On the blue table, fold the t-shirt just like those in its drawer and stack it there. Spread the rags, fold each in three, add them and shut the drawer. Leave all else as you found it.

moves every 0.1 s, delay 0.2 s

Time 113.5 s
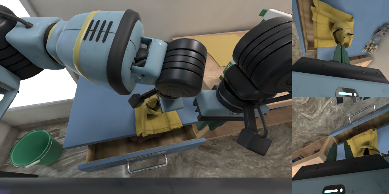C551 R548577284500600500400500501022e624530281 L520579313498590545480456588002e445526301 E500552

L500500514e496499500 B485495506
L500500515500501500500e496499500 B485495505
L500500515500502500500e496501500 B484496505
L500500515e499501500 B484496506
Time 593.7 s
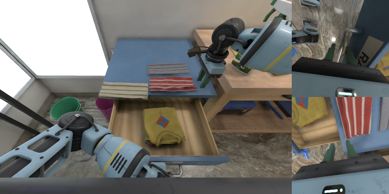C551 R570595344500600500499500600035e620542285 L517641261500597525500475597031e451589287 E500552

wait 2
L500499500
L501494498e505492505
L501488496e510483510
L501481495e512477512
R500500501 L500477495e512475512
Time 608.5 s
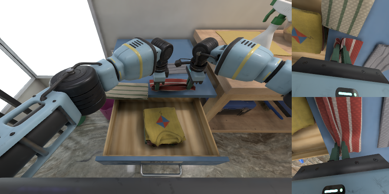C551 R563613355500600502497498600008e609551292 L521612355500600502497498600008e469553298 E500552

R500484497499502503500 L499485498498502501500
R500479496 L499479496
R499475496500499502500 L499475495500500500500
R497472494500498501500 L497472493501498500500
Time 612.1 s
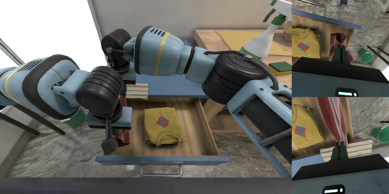C551 R481598330493600493400493501003e555546301 L481597288492600500400492500002e409551294 E500552

hold
hold
hold
hold
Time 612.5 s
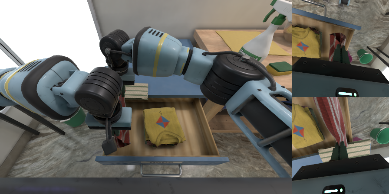C551 R481599330493599493400493500003e555546301 L481597288493600500400493500002e409551294 E500552

R500499500
hold
hold
hold
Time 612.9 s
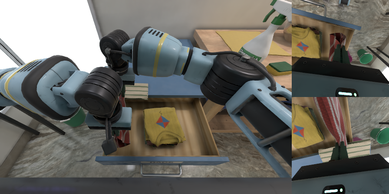C551 R481598330493599493400493500003e555546301 L481597288493600499400493500002e409551294 E500552

R496503498503500500500 L496503499e496498498
R491507497506500500500 L491507498501500501500
R487511496509500500500 L487510497502500501500
R486514496511500501500 L486513496503499501500
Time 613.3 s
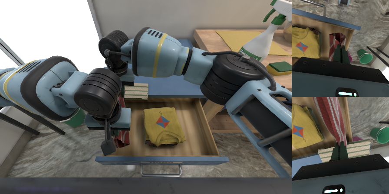C551 R479600329493600497400493500003e554547300 L479599288492600500400492500002e407550293 E500552

R489515497511500501500 L488515497503499501500
R493516499509500501500 L492516499503500501500
R495517500506500501500 L495517499
R497518500 L497518499
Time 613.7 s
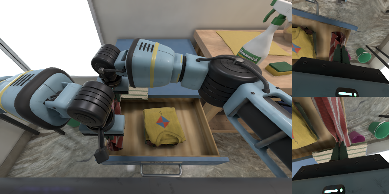C551 R475606328492599512400492499003e553549300 L475605287491599504400491499002e403554291 E500552

R498519500 L498519500
R499519500 L498520500
R499518500 L499519500
R500518500 L500518500
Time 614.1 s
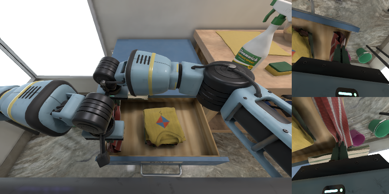C551 R474614328491599514400491499003e552553299 L474613286491599505400491499002e402558289 E500552

R501517500 L501517500
R503516500 L503516500e503506501
R505516500 L505515500
R507515500 L507515500
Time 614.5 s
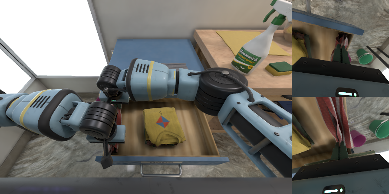C551 R474621328491599514400491499003e552556299 L474620286491599505400491499002e402562288 E500552

R509514500 L509514500
R511514500 L510513500
R509511501 L509510501
R506507501 L507507500
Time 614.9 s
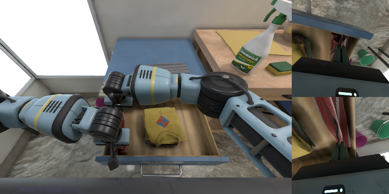C551 R477627328491599514400491499003e554559299 L477626286491599505400491499002e405565289 E500552

R504503500 L503504500
hold
hold
hold
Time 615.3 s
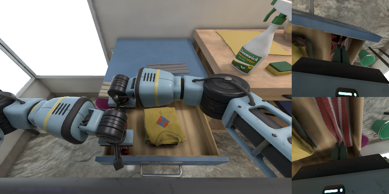C551 R480629328491599514400491499003e557560299 L479628287491599505400491499002e408567290 E500552

hold
R503500500 L503500500
R506500500 L507500500
R510501500500500499500 L510500500500500499500
R512501500 L512501500
R512502500500500499500 L512502500500500499500
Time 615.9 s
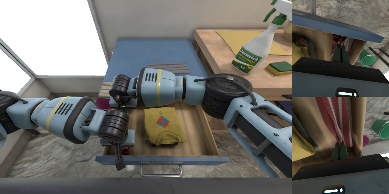C551 R481629328491599514400491499003e559560299 L481628286491599505400491499002e409567290 E500552

R512502500500500499500e508496502 L512502500500500499500
R512503500500500498500 L512503500500500498500
R511504500500500498500 L511505500500500498500
R511507500500500498500 L510507500500500498500
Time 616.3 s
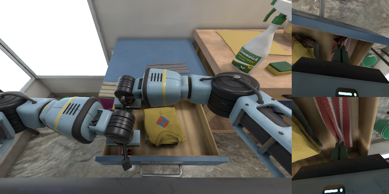C551 R487630328493599515400494499003e563559300 L487629286493600505400493499002e414569292 E500552

R510507501500500498500 L510507500500500498500
R508506500 L509506500
R505505500500500499500 L505505500500500499500
R503503500 L502503500
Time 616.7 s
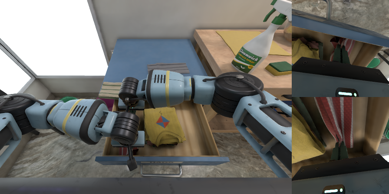C551 R491633328496599515400496499003e566560300 L491632287495600505400495499002e417572292 E500552

hold
hold
hold
R500502500 L500502500
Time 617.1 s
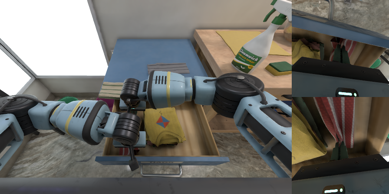C551 R492634328496599515400497499003e566560300 L492633287496600505400496500002e418572292 E500552

R500504500 L500504500
R500507500500500499500 L500506500500500499500e499499500
R500508500 L501508500
R499509499500500499500 L500509500500500499500
R499508500 L499509500
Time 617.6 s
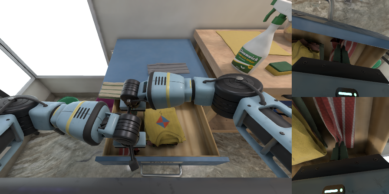C551 R492635328497599515400497499003e565561300 L492634286496600504400496500002e417573292 E500552

R498508500 L498508500
R497508501 L497507500
R497507501 L497506500
R498504500 L498504501
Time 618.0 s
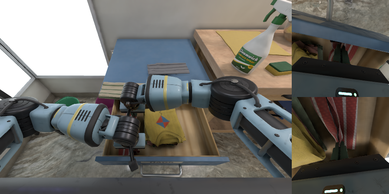C551 R492639328498599514400498499003e564563299 L492638287497600504400497500002e417574291 E500552

L499502501
hold
R500500500
hold
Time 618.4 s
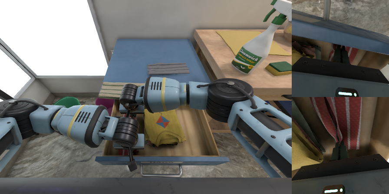C551 R491641328498599515400498499003e563564299 L491640287497600504400497500002e416575290 E500552

L500500500
R500501500 L500501500
hold
R500501500 L500501500
R500501500 L500502500
R500502500
R500502501 L500501500
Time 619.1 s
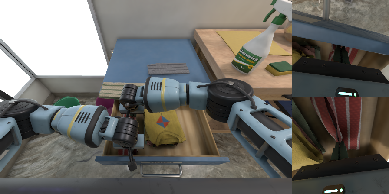C551 R491641328498599514400498499003e563564299 L491640287497600504400497500002e416575290 E500552

L500501500
R500501500500501500510 L500502500500500500509
R500501500500501500508
hold
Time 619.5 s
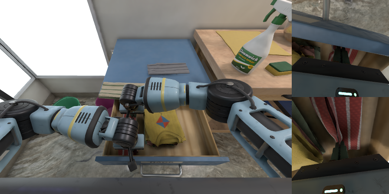C551 R491642328498599514400498499003e562565299 L490641287497600505400497500002e416575290 E500552

R500499500 L500499500
R500498500500500500509 L500497500500500500508
hold
L500500500
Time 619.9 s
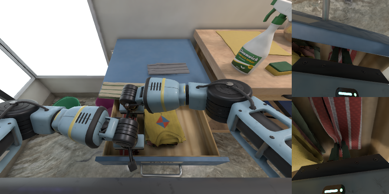C551 R491642328498599514400498500012e562565299 L491641287497600504400497500018e416575290 E500552

R500501500
R500502500500500500508 L500502500500500500508
hold
R500501500500500500507 L500502500500500500508
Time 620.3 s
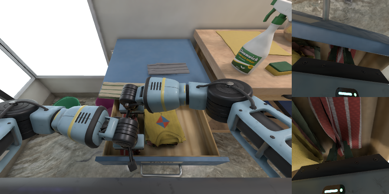C551 R491642328498599514400498500027e562565298 L490641287497600504400497500026e416575290 E500552

R500501500
R500501500500500500507 L500502500500500500507
R500501501
R500501501 L500502500
